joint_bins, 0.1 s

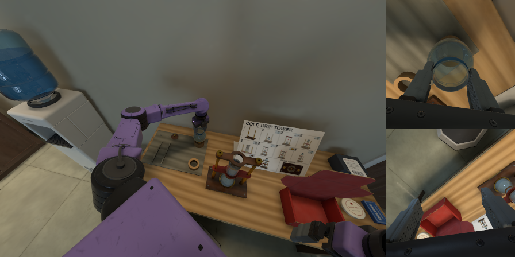R joints 151 57 62 142 -20 -100 105, 281 -159 414, 0 0 -100, 0 100 0, 94. L joints 65 61 104 81 -72 -96 -61, 544 399 158, 0 0 -100, 94 -35 0, 54. Torso joints 819. Base. Head 43 48. Camera 109 55 793, 49 46 -74, 68 -73 0

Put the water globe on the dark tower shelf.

128 128 128 128 128 128 128 255 138 130 127 131 137 116 136 126 128 128 128 128 128 128
